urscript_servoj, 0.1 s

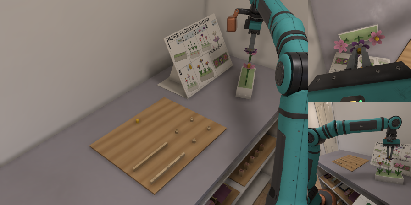R joints 30 17 71 0 91 -74, 727 -387 226, 0 0 -100, -70 72 0, 13. Camera -219 568 819, 73 -36 -58, -45 -89 -1
servoj([0.5258, 0.2997, 1.2450, -0.0021, 1.5891, -1.2970])
rq_move(226)

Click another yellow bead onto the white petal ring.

servoj([0.5263, 0.2994, 1.2538, -0.0022, 1.5804, -1.2971])
rq_move(255)
